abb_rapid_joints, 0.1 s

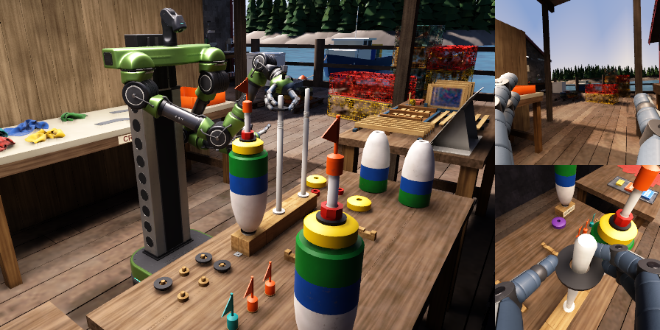R joints -29 58 96 -32 -100 120, 697 -82 471, 47 -71 -53, -76 -63 17, 41, tips 0 -30 145, 12 23 145, -12 33 147. L joints 0 -42 135 -102 -74 160, 178 442 231, -39 84 38, 88 46 -12, 126, tips 0 75 145, 12 -74 147, -12 -74 147. Torso joints 438. Base. Camera 1426 -1178 726, -59 73 -34, 78 63 -1
T_ROB_R: MoveAbsJ [-28.8,57.7,96.3,-32.3,-99.7,119.9], vmax, fine, tool0;
T_ROB_R: g_MoveTo 41.0;
T_ROB_R: Set_thumb [0.0,-29.8,145.1];
T_ROB_R: Set_index [11.5,23.4,144.8];
T_ROB_R: Set_middle [-11.5,33.2,146.9];
T_ROB_L: MoveAbsJ [0.1,-41.9,134.8,-102.0,-74.0,160.3], vmax, fine, tool0;
T_ROB_L: g_MoveTo 126.1;
T_ROB_L: Set_thumb [0.0,75.1,145.4];
T_ROB_L: Set_index [11.5,-74.1,146.5];
T_ROB_L: Set_middle [-11.5,-74.1,146.5];
Set_torso [437.5];
Set_base [0.0,0.0,0.0];

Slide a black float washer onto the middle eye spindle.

T_ROB_R: MoveAbsJ [-28.9,50.3,98.7,-31.9,-95.5,122.6], vmax, fine, tool0;
T_ROB_R: g_MoveTo 26.4;
T_ROB_R: Set_thumb [0.0,-21.5,143.4];
T_ROB_R: Set_index [11.5,23.9,145.0];
T_ROB_R: Set_middle [-11.5,21.7,144.7];
